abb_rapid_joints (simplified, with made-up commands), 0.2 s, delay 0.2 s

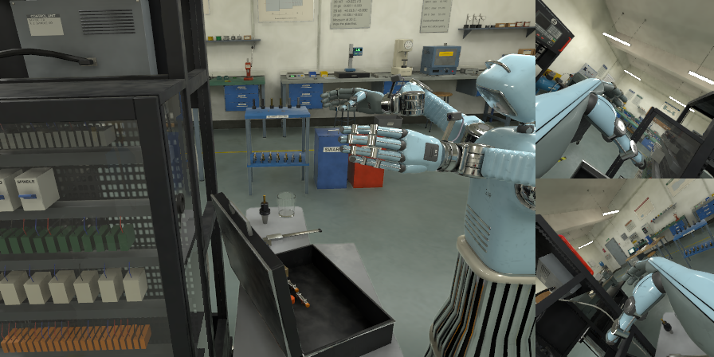R joints 96 88 -63 143 -145 104 -13, 498 -250 601, 90 37 -22, 40 -91 10, 108, tips 16 23 126, 25 155 127, 7 155 127, -11 156 122, -28 156 103. L joints -61 117 79 144 10 -80 174, 478 247 614, 85 -52 -10, -52 -78 -34, 108, tips 16 -23 126, 25 -155 127, 7 -155 127, -11 -156 122, -28 -156 103. Torso joints 484. Camera 593 987 817, 10 -93 -37, -100 -10 -2
T_ROB_R: MoveAbsJ [96.4,87.7,-62.5,143.0,-145.0,103.8,-12.7], v10, fine, tool0;
T_ROB_R: g_MoveTo 108.0;
T_ROB_R: Set_thumb [16.1,22.8,126.3];
T_ROB_R: Set_index [24.9,155.3,127.3];
T_ROB_R: Set_middle [6.5,155.1,127.3];
T_ROB_R: Set_ring [-11.4,155.8,122.5];
T_ROB_R: Set_little [-28.0,155.9,103.0];
T_ROB_L: MoveAbsJ [-60.6,116.6,79.5,143.6,10.5,-79.5,173.6], v10, fine, tool0;
T_ROB_L: g_MoveTo 108.0;
T_ROB_L: Set_thumb [16.1,-22.8,126.3];
T_ROB_L: Set_index [24.9,-155.3,127.3];
T_ROB_L: Set_middle [6.5,-155.1,127.3];
T_ROB_L: Set_ring [-11.3,-155.8,122.4];
T_ROB_L: Set_little [-28.0,-155.7,103.1];
Set_torso [484.0];

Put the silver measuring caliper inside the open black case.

T_ROB_R: MoveAbsJ [93.1,87.4,-55.6,143.5,-144.4,105.8,-15.0], v150, fine, tool0;
T_ROB_L: MoveAbsJ [-64.6,115.7,85.8,143.9,11.7,-79.5,171.7], v200, fine, tool0;
Set_torso [438.3];
